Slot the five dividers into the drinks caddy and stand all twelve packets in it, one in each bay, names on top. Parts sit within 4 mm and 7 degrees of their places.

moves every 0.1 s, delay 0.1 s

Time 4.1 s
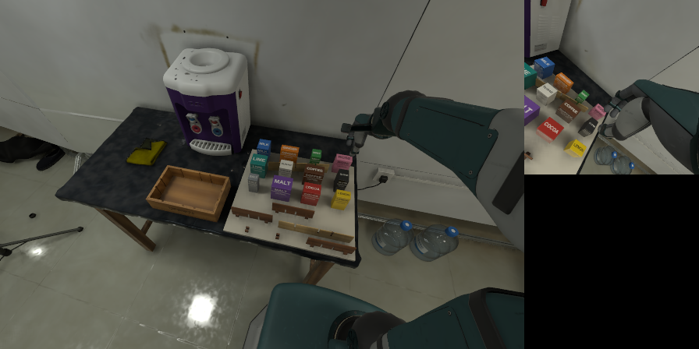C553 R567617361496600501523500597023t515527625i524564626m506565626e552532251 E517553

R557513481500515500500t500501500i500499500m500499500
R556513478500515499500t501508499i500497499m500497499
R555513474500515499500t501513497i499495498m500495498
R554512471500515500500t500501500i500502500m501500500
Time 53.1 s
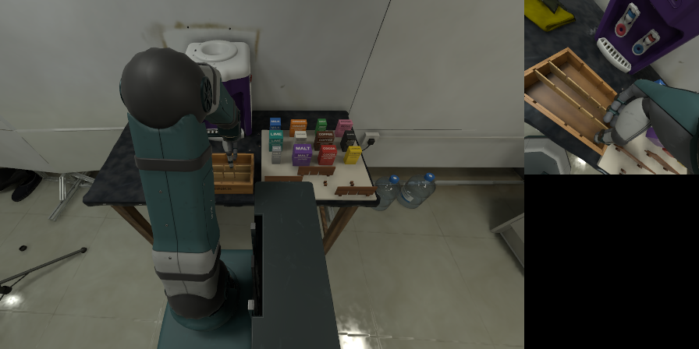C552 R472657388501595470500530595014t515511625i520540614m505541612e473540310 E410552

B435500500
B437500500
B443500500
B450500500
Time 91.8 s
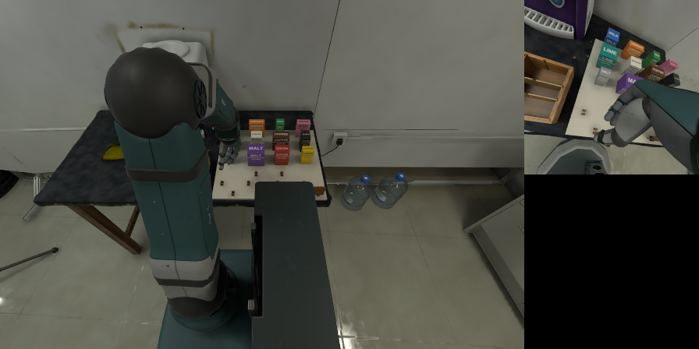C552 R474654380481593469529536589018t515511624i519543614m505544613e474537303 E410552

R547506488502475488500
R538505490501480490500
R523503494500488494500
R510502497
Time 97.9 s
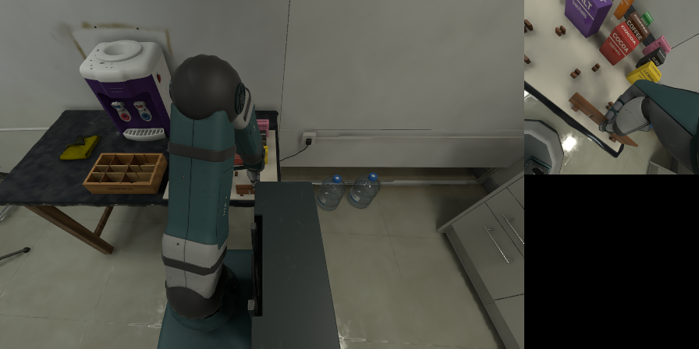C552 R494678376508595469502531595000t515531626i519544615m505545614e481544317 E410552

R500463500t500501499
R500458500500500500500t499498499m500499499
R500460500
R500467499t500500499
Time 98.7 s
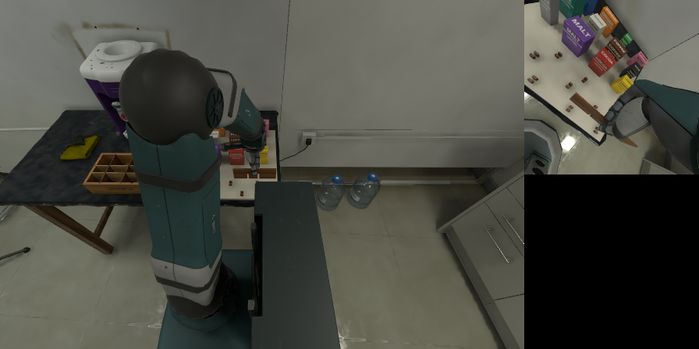C552 R493656375508595469502531595000t514530625i519544615m505545613e477537301 E410552

R498500500500499500500
R485500503499495500500t501505500
R470500505498489500500t502507499
R456500507497484499500t502508498
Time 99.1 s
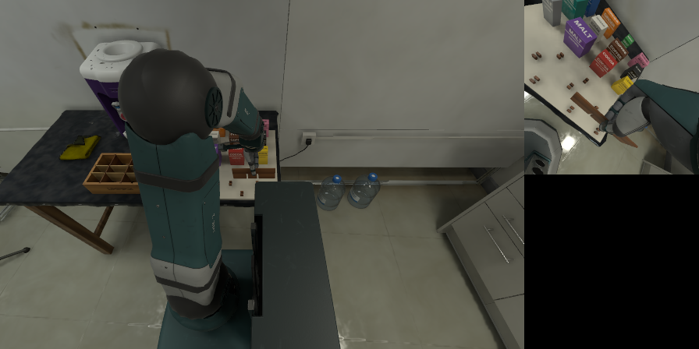C552 R489656376510594468497532595000t515531626i519544615m505545614e476537302 E410552

R447500508497482499500t502509498
R443501509497481499500
R441501509496480499500
R440500509496480499500
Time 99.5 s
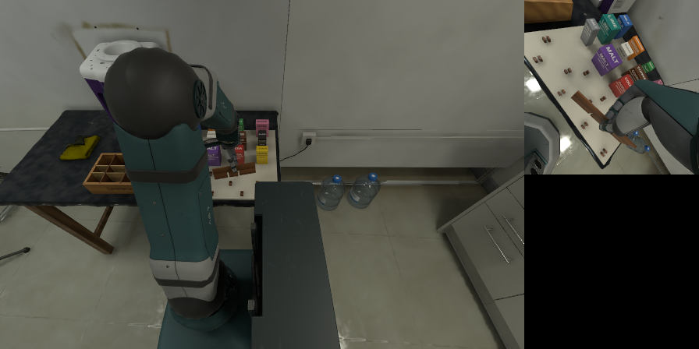C552 R472656379519593468476536590000t515532625i519545616m505545614e472538304 E410552

R441500508497481499500
R441500508497481499500
R441501508497480498500
R441501508497480498500
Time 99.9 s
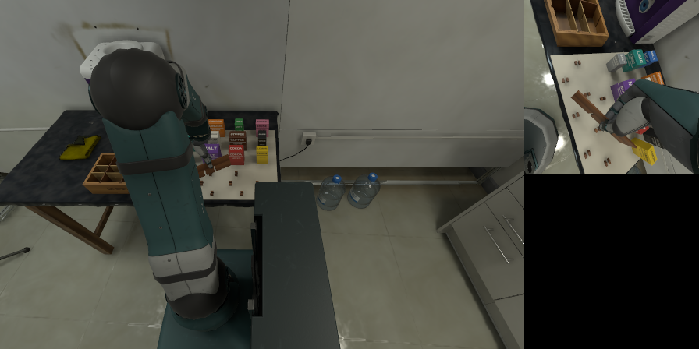C552 R446656383531590471450542576000t515532625i519545616m505546614e461541312 E410552

R441501507498480498500
R441500507498480498500
R442500507498480498500
R442501507498481497500
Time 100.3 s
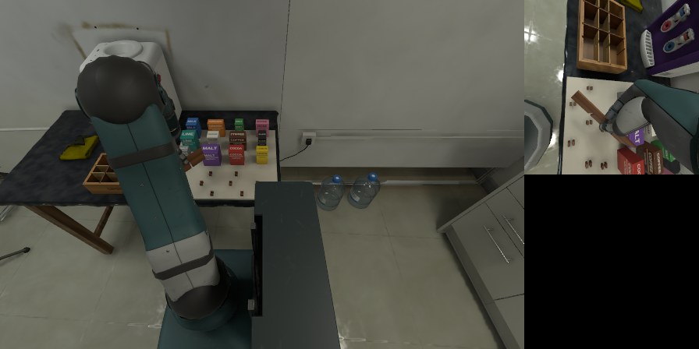C552 R425656386541588477434546559000t515532625i519545616m505546614e453545317 E410552

R443501506498481497500
R443500506498480497500
R444500507498480497500
R444501507498480497500
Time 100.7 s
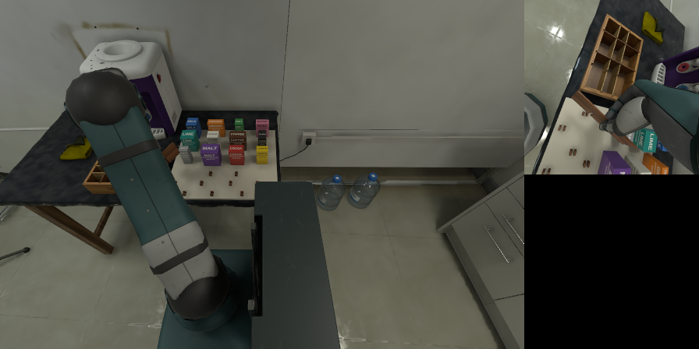C552 R399656390551585489421552533000t515532625i519545616m505546614e437557324 E410552

R445501507499481498500
R447503506499481498500
R450507506499482498500
R466518504499488498500
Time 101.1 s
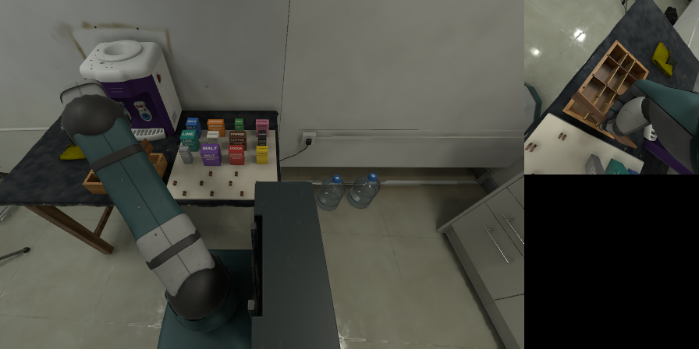C552 R376656393556583502417555508000t515532625i519545616m505546614e424572329 E410552

R483526502499494499500
R495519501500497500500
hold
R500500500
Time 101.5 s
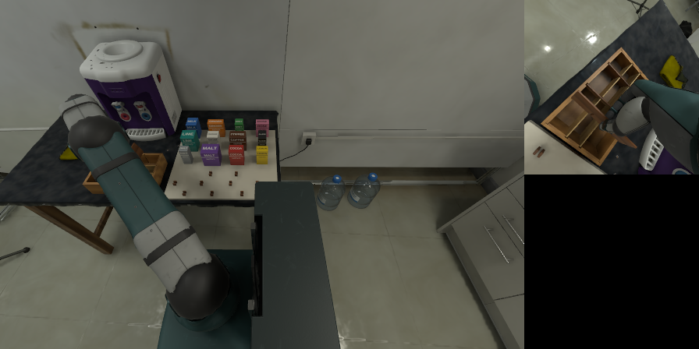C552 R369664394557582506418557499000t515532625i519545616m505546614e420580331 E410552

hold
R500501500
R499506500500499500500
R499510500499498499500
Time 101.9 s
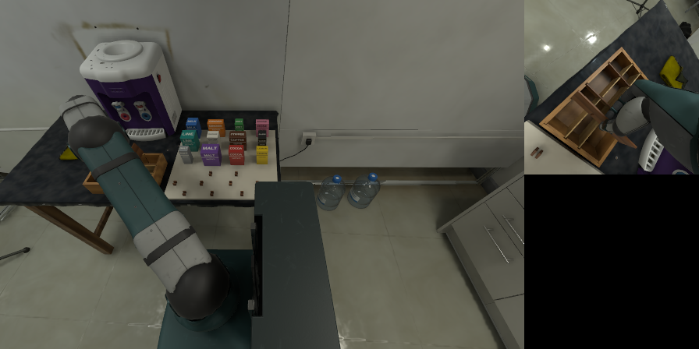C552 R369665394556582507418557499000t515532625i519545616m505546614e420580331 E410552

R499508501
hold
hold
hold
R500502499500499500500
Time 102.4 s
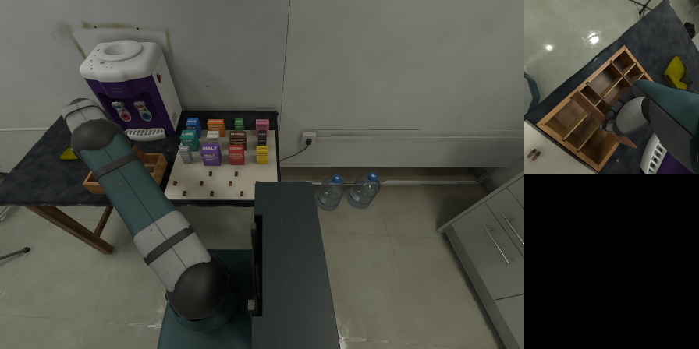C552 R368667394557582507418557497000t515532625i519545616m505546614e419582332 E410552

R500504499
R500506499500499500500
R501507500
hold
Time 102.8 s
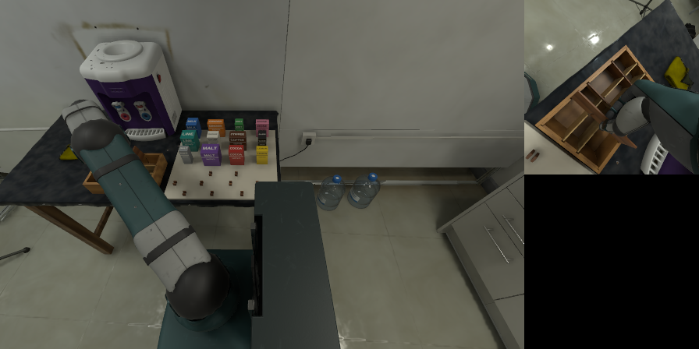C552 R368669394557582508418557496000t515532625i519545616m505546614e419583332 E410552

hold
hold
R503502500
R506504499
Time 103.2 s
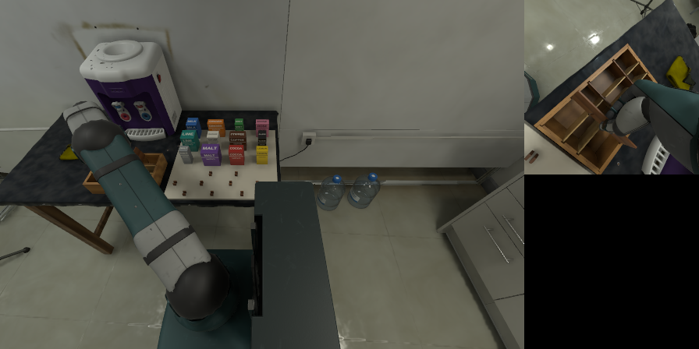C552 R369670394557582508418557496000t515532625i519545616m505546614e419583332 E410552

R508505499
R508506499t500502499
R506509500t499504498
R504511500t498504498m500499500
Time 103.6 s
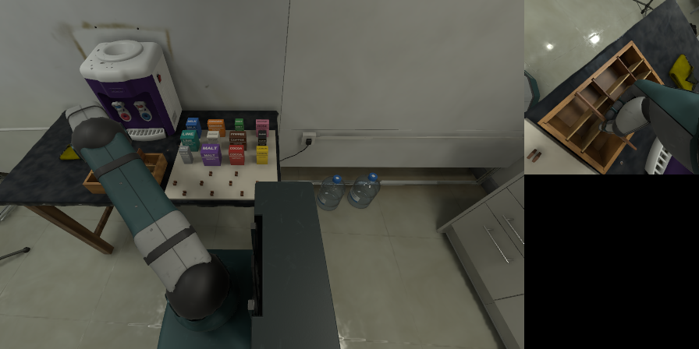C552 R372673394557582508418557497001t516530626i519546616m505545614e420581332 E410552

R502508500t497507498
Rt497511497
Rt498512497
hold
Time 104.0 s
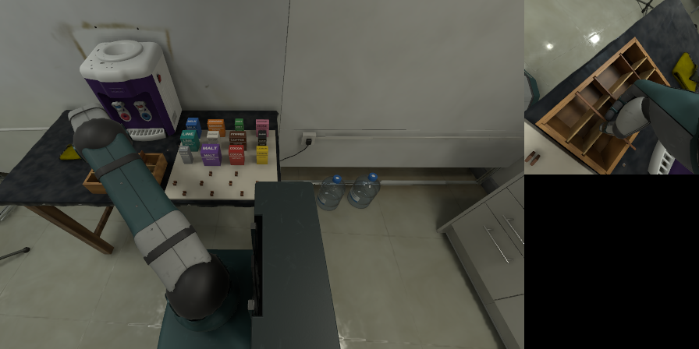C552 R372675394557582508418557497001t514530625i519546616m505546614e420582332 E410552

Rt501494500i500499500m500499500
Rt504490501
Rt505489501
Rt505489501
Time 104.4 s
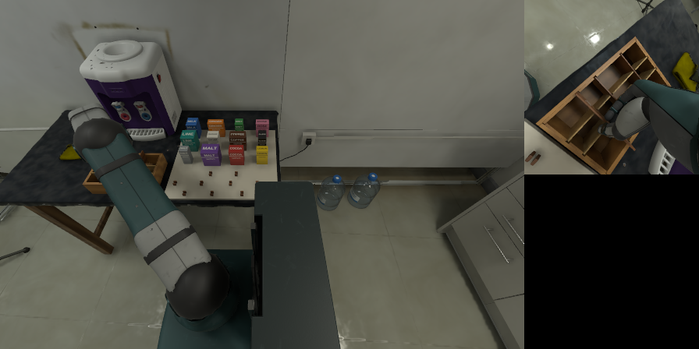C552 R372675394557582508418557497007t516524625i519546616m505546615e420582332 E410552

Rt499490500i500501500m500500499
Rt496492500
Rt495494499
hold
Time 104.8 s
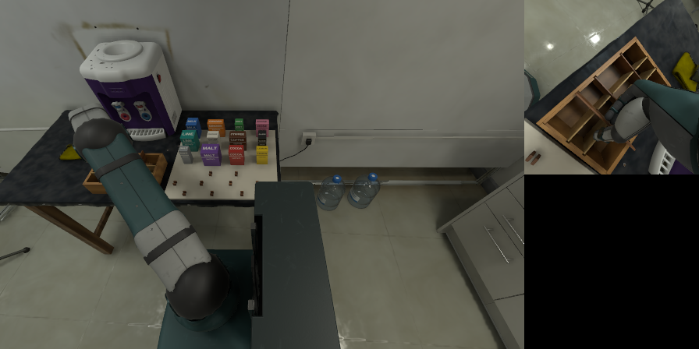C552 R372675394557582508418557496019t516513626i519546616m505546614e420582332 E410552

hold
hold
Rt500501500i500499500
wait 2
R497499500m500500501
R495499500
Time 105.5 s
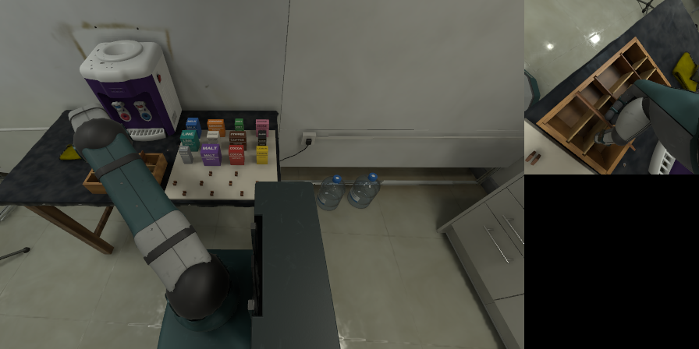C552 R372675394557582508418557496020t514511625i519546616m505546614e420582332 E410552

R496499500
R499497499t501500500
R500484500
R501470500
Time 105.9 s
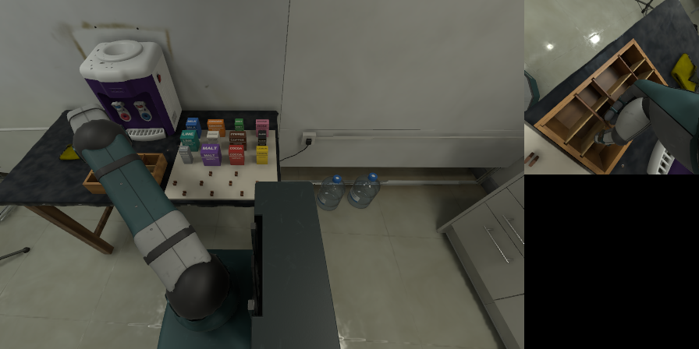C552 R371674393557582508418558496020t514511625i519546616m505546615e419583332 E410552

R507459503501503501500
R516458507502508502500
R531471515503515504500
R545486521505521505500
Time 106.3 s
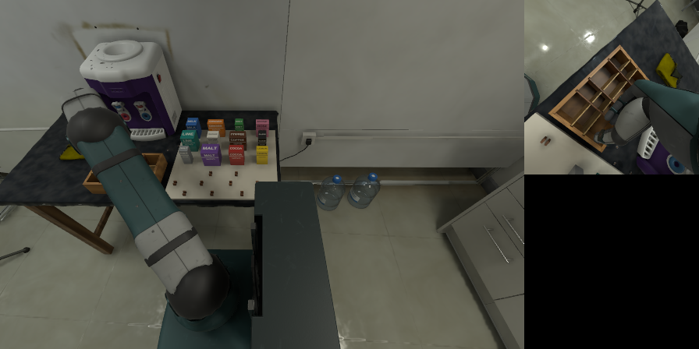C552 R377657397555583504417555508020t515511625i519546616m505546615e426571330 E410552

R552493524505524506500
R553494524506524507500
R552495523506524507500
R553496523506524507500
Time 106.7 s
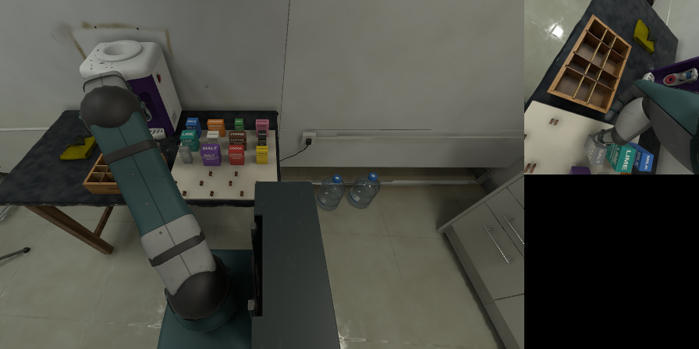C552 R396655405547588494419546537020t515511625i519546616m505546615e436563330 E410552

R554497524506524507500
R554499524507524507500
R553500524507524507500
R554501523507523507500
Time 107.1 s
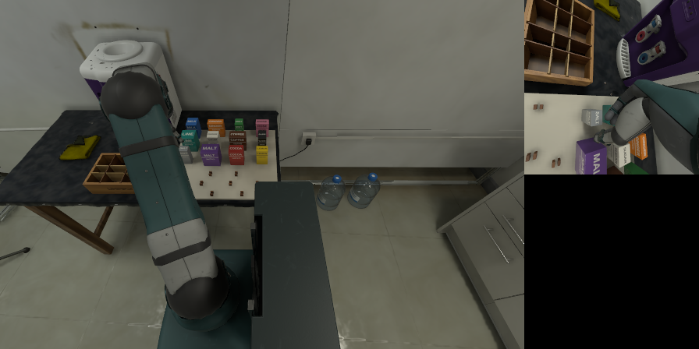C552 R420654416533594487437532571020t515511625i519546616m505546615e451556330 E410552

R554503523507523507500
R554503523508523507500
R555505523508523508500
R555506523508523508500
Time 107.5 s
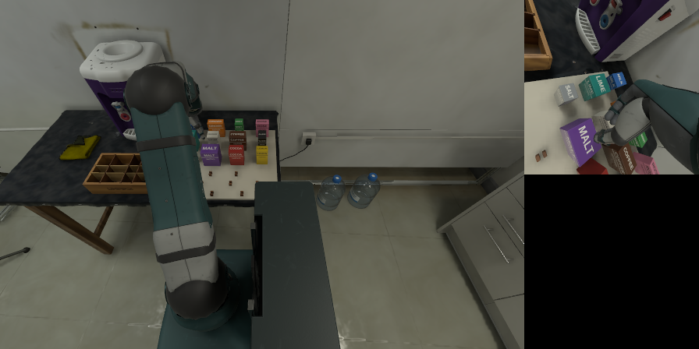C552 R442656426518598489463517591020t515511625i519546616m505546615e461555332 E410552

R554507522508523508500
R553507521509522508500
R547507519508519507500
R539506515506515506500
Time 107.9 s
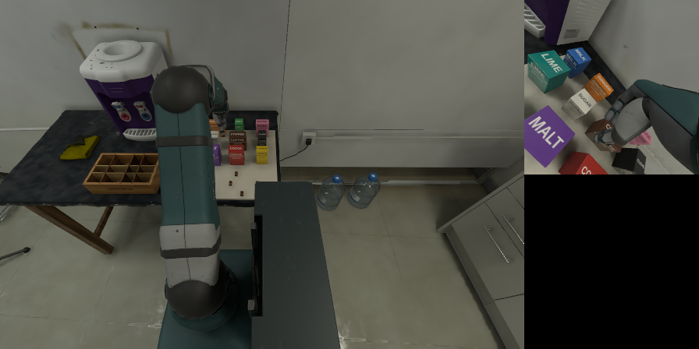C552 R460658435504600496490505599020t515511625i519546616m505546615e467557334 E410552

R523504509504509503500
hold
R502500500
hold
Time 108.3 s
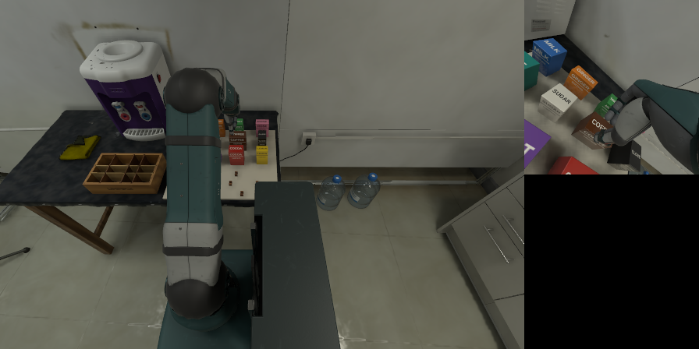C552 R468660438500600500501500600020t515511625i519546616m505546615e471558336 E410552

hold
hold
R500499499t500503499i503529509m501528510
Rt500491499i503540509m500539510
Rt500486500i504540507m500539508
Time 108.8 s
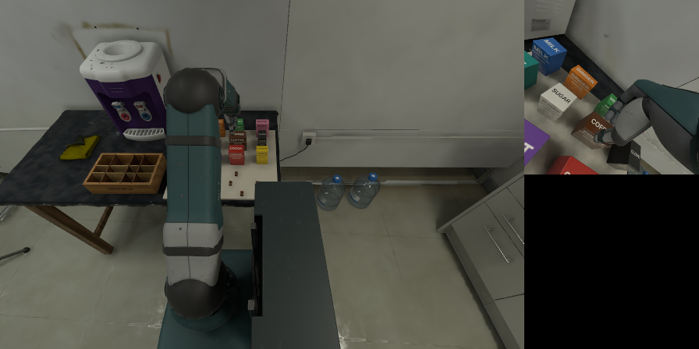C552 R468659438500600500500500600025t515512625i518551619m505551618e471558335 E410552

Rt500487500i504527501m502527502
Rm502515500
R500499500
hold
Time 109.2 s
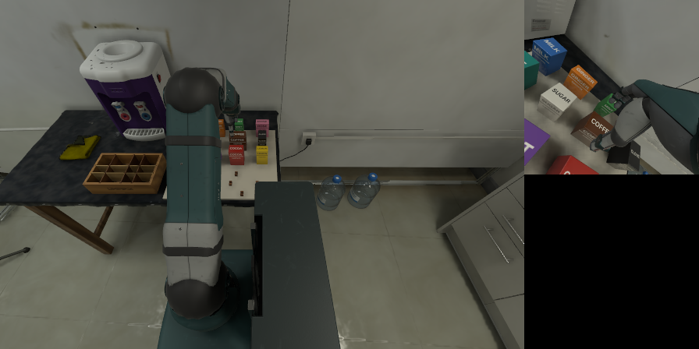C552 R468659438500600500500500600082t515499625i523595626m506595626e471558335 E410552

hold
B503500500
B513500500
B527500500
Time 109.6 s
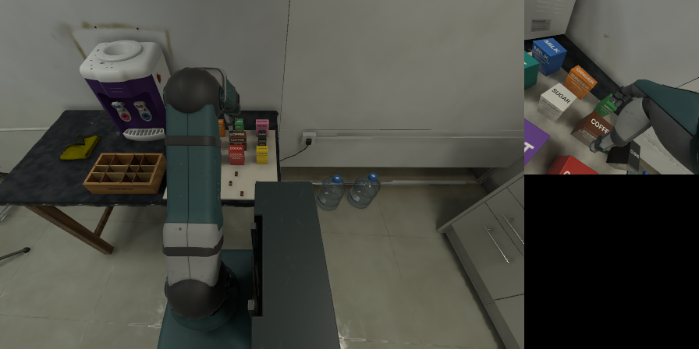C552 R468659438500600500500500600083t515498625i524596626m507596625e470558335 E410552

B541500500
B552500500
B558500500
B561500500
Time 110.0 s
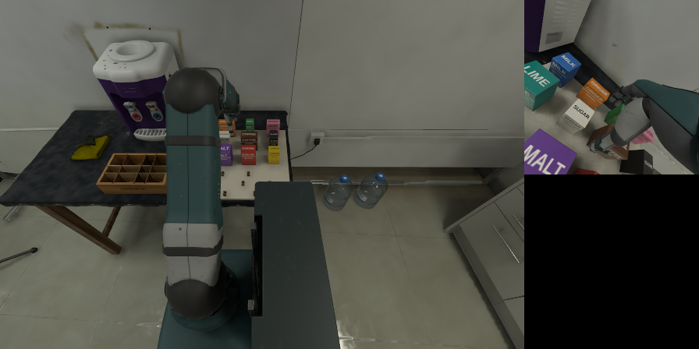C552 R468659438500600500500500600083t515498625i524596626m507596625e468558335 E410552

B561500500
B555500500
B546500500
B535500500
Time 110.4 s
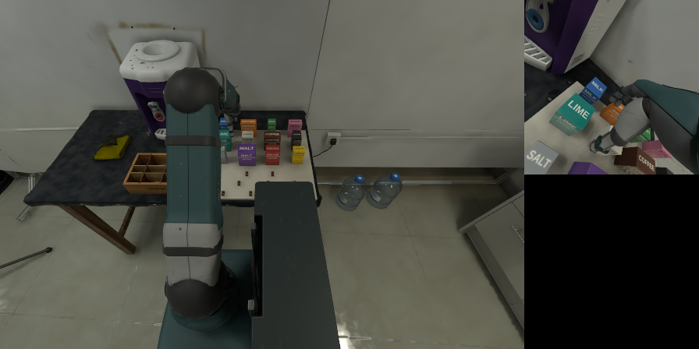C552 R469659438500600500500500600083t515498625i524596626m507596625e472558335 E410552

B521500500
hold
hold
hold
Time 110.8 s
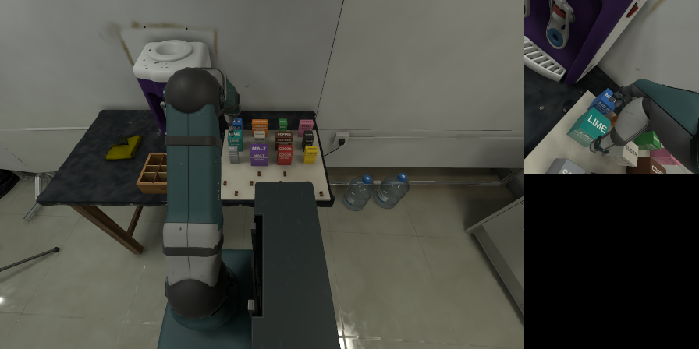C552 R469659438500600500500500600083t515498625i524596626m507596625e472558335 E410552

hold
R499511500t500502500i500497500m500497500
R500522500500499499500t500511500i500489500m500488500
R499527500i500489500
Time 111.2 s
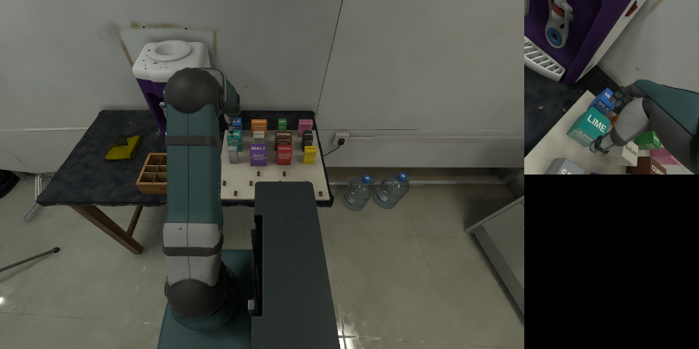C552 R468661438500600500500500600082t515498625i524595626m507596625e472559336 E410552

R499525500t500510500i500489500m500488500
R500516500t500509500i500496500m500495500
Rt500503500i500496500m500495500
Rt500502500i500496500
